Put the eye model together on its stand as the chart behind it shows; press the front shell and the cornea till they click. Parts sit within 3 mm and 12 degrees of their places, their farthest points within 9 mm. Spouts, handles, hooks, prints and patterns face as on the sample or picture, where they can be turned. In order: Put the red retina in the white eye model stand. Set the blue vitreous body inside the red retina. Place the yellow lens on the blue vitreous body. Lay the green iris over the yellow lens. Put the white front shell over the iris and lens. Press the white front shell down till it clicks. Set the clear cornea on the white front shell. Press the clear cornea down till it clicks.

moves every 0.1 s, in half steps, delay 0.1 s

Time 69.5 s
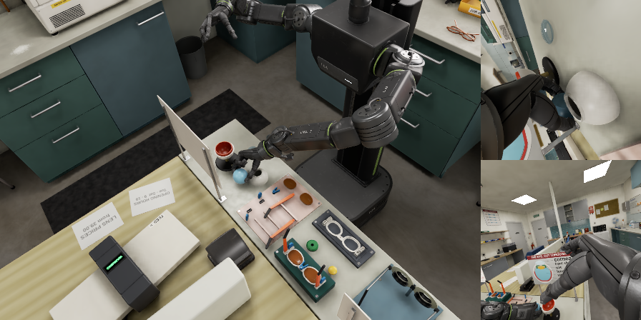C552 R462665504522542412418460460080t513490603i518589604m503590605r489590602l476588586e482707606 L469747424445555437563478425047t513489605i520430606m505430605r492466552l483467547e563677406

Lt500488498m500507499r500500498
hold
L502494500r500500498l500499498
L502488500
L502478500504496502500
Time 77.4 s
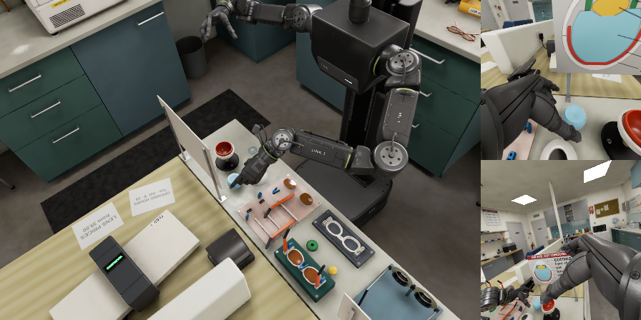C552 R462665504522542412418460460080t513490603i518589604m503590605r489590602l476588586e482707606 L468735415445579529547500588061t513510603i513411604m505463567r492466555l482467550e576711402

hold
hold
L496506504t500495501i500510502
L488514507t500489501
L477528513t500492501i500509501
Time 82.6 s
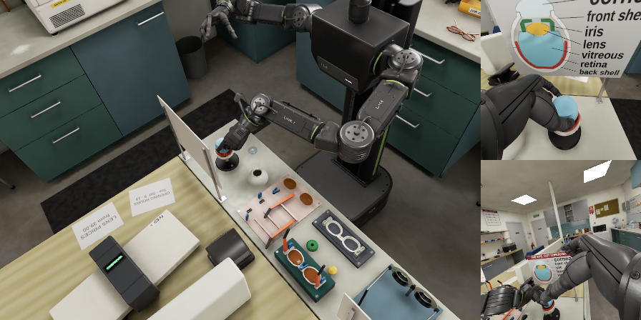C552 R462665504522542412418460460080t513490603i518589604m503590605r489590602l476588586e482707606 L455729444446579529547500588030t512489605i513432605m505462552r491464547l482465543e555699411

L504518500
L504510500
Lt502490499i501509499
Lt500497500i500503500
Lt500501500i500499500
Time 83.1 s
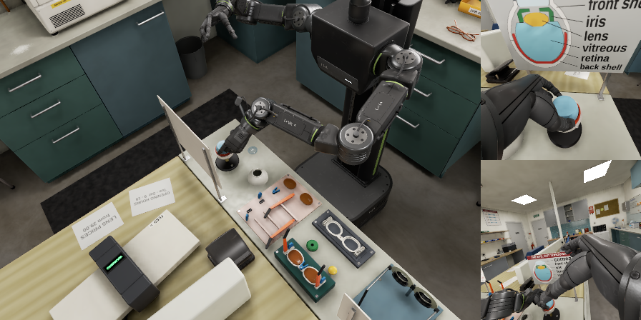C552 R462665504522542412418460460080t513490603i518589604m503590605r489590602l476588586e482707606 L455732444446579529547500588030t513490605i513432605m505462552r491464547l482465543e555701411

Lt500501500i500499500
Lt500503500i500497500
L502500498t500504500i500496500m500500501r500500501l500500501
Lt500506500i500494500m500501505l500502502
Lm500502506r500502505l501503503
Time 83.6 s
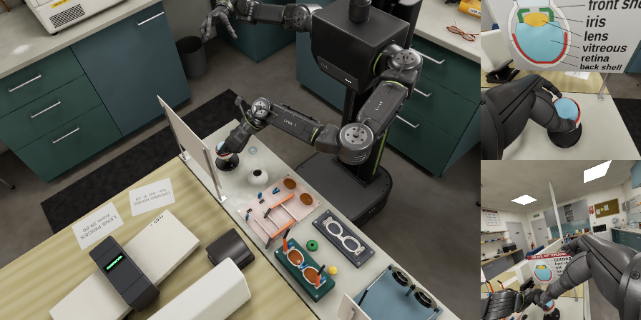C552 R462665504522542412418460460080t513490603i518589604m503590605r489590602l476588586e482707606 L455732444446579529547500588036t512494605i513428605m505463554r491464548l481465544e555701411

Lm500501506r500501503l500501503
L504498500m500500505l500500503
Lr500500502
hold
Lm500500501l501500501
Lr500500502l501500501
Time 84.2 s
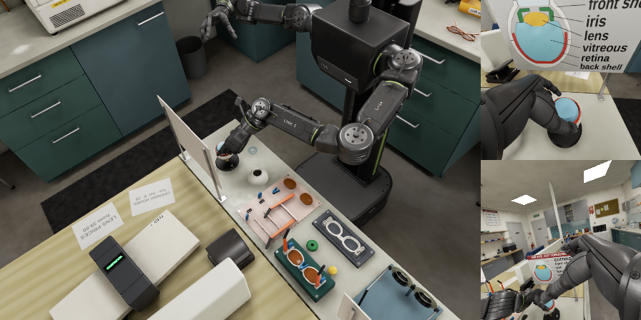C552 R462665504522542412418460460080t513490603i518589604m503590605r489590602l476588586e482707606 L455732444446579529547500588040t513497605i513425605m505464562r491466554l482467549e555701411

Ll500500501
Lr500500502l500500501
hold
L504492498
L506478496l501500501
L515470485t500495500i500506500
L532474463t500490500i500511500e533482473
L551484438500498500500t500496500i500505500e558486458
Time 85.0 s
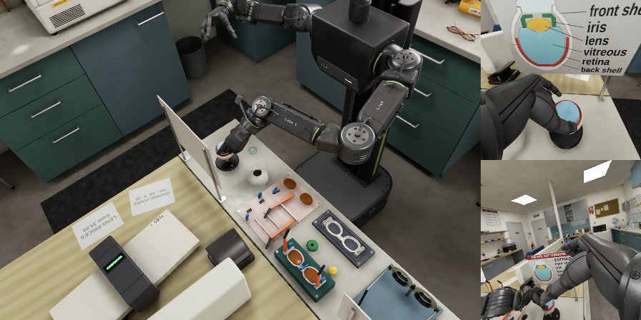C552 R462665504522542412418460460080t513490603i518589604m503590605r489590602l476588586e482707606 L457728442446579529547500588033t513492605i513431605m505464562r491466555l482467550e557699410

L572494415500494500500t501486499i501514499m500500498r500500498l500500498e580494449
L584500399502490500500t500499500i500502500m500500501r500501500l500501500e594500448
L591502392502486500500t500498500m500500501e604502450
L593506390500484500500r500500501l500500501e608502456
L593508390500484500500i500499500e612500463
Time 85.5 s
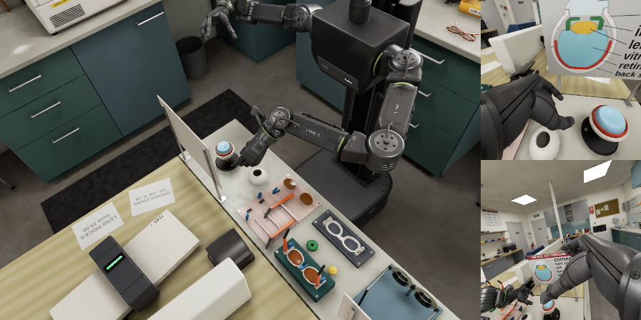C552 R462665504522542412418460460080t513490603i518589604m503590605r489590602l476588586e482707606 L473728423443578526541500591024t513486605i513436605m505464563r491467555l482468550e576699400

L593508390500484502500e611500471
L593510390500484502500e613496477
L593510390500484502500
L593512390500484500500
L591512390500484500500
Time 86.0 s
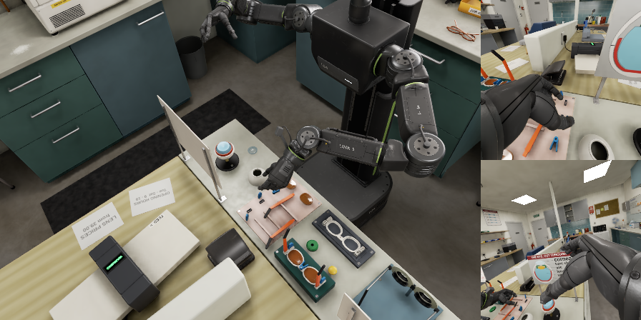C552 R462665504522542412418460460080t513490603i518589604m503590605r489590602l476588586e482707606 L491730400440578519531500595024t513486605i513436605m505464563r491466555l482467550e599698395

L591512390500484500500
L591514390500482500500
L591516390500482500500
L591516390500482502500e582490513
L593516390500484502500e573486515
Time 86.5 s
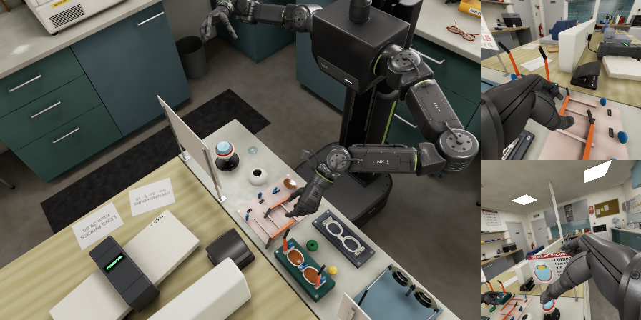C552 R462665504522542412418460460080t513490603i518589604m503590605r489590602l476588586e482707606 L509733377438577512519500598024t513486605i513436605m505464563r491466555l482467550e617698397

L593516392500484502500
L593518392500484500500
L589522394500484500500
L586522396500486500500
L578524405500488502500
